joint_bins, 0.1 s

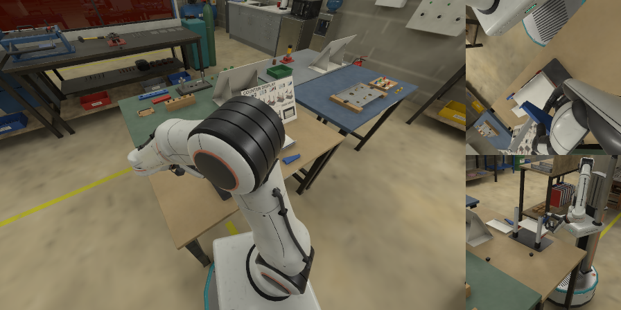R joints -47 18 115 -78 95 -84, 485 106 225, 52 -85 0, -13 -8 -99, 14, tips 25 41 155, 25 88 156, 9 64 89, -14 61 80, -31 59 72. Torso joints 493. Base. Head -11 49. Camera 17 142 756, 64 -13 -76, -20 -98 0

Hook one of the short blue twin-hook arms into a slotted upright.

129 128 127 129 128 126 0 128 128 128 128 128 128 128 128 128 128 128 128 128 128 128 128 128 128 128 128 128
